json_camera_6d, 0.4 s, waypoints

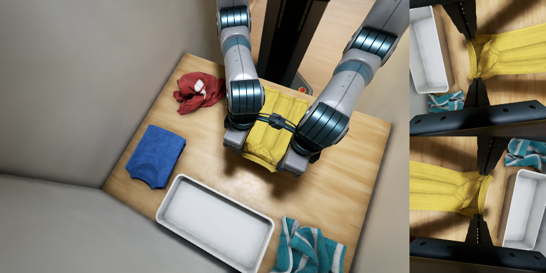R 110 39 686, 10 48 87, -47 79 -38, 3. L 230 91 652, 0 44 90, 46 -80 39, 2. Camera 812, -12 -32 -94
{"right": {"position": [0.110, 0.039, 0.686], "rotation": [0.877, 0.375, -0.301, -0.471, 0.795, -0.382], "gripper": 0.003}, "left": {"position": [0.230, 0.091, 0.652], "rotation": [-0.888, -0.412, 0.205, 0.461, -0.798, 0.389], "gripper": 0.002}}

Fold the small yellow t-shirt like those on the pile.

{"right": {"position": [0.137, -0.030, 0.675], "rotation": [0.876, 0.376, -0.301, -0.477, 0.763, -0.436], "gripper": 0.002}, "left": {"position": [0.258, 0.022, 0.641], "rotation": [-0.889, -0.408, 0.205, 0.456, -0.770, 0.447], "gripper": 0.002}}
